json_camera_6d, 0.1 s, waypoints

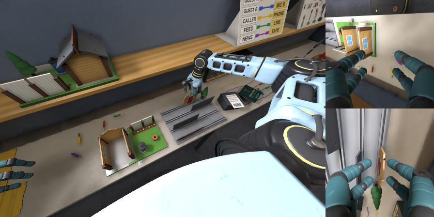R 172 -104 675, -5 52 85, -54 -73 42, 26, tips 19 -21 131, 19 21 131, -19 20 131, -19 -20 131. L -456 215 351, 45 33 83, -78 60 18, 49, tips 19 33 131, 19 -33 131, -19 -33 131, -19 33 131. Base. Head -26 54. Camera 1413, 0 -58 -81
{"right": {"position": [0.172, -0.104, 0.675], "rotation": [-0.839, 0.441, -0.319, -0.542, -0.729, 0.417], "gripper": 0.026, "thumb": [0.019, -0.021, 0.131], "index": [0.019, 0.021, 0.131], "middle": [-0.019, 0.020, 0.131], "ring": [-0.019, -0.020, 0.131]}, "left": {"position": [-0.456, 0.215, 0.351], "rotation": [0.438, 0.731, -0.523, -0.779, 0.599, 0.185], "gripper": 0.049, "thumb": [0.019, 0.033, 0.131], "index": [0.019, -0.033, 0.131], "middle": [-0.019, -0.033, 0.131], "ring": [-0.019, 0.033, 0.131]}, "base": [0.000, 0.000, 0.000], "head": [-0.456, 0.949]}

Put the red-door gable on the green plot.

{"right": {"position": [0.192, -0.116, 0.689], "rotation": [-0.895, 0.364, -0.258, -0.444, -0.778, 0.444], "gripper": 0.027, "thumb": [0.019, -0.021, 0.130], "index": [0.019, 0.021, 0.131], "middle": [-0.019, 0.021, 0.131], "ring": [-0.019, -0.021, 0.131]}, "left": {"position": [-0.456, 0.215, 0.351], "rotation": [0.439, 0.730, -0.524, -0.780, 0.599, 0.182], "gripper": 0.050, "thumb": [0.018, 0.033, 0.131], "index": [0.019, -0.033, 0.131], "middle": [-0.019, -0.033, 0.131], "ring": [-0.019, 0.033, 0.131]}, "base": [0.000, 0.000, 0.000], "head": [-0.446, 0.942]}
